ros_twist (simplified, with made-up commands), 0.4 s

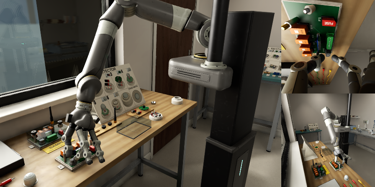R 238 591 59, -17 40 -90, -97 -23 8, 21, tips 0 -23 176, 30 123 158, 0 21 179, -30 124 158. Base. Camera -462 858 550, 71 -62 -32, -66 -75 1

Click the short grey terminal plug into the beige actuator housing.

twist: {linear: {x: -0.001, y: -0.001, z: -0.002}, angular: {x: 0.00, y: 0.00, z: 0.00}}
gripper: {position: 0.023}
thumb: {thumb_x: 0.000, thumb_y: -0.005, thumb_z: 0.002}
index: {index_x: 0.000, index_y: 0.000, index_z: 0.000}
middle: {middle_x: 0.000, middle_y: 0.000, middle_z: 0.000}
ring: {ring_x: 0.000, ring_y: 0.000, ring_z: 0.000}
cmd_vel: {linear: {x: 0.000, y: 0.000}, angular: {z: 0.000}}
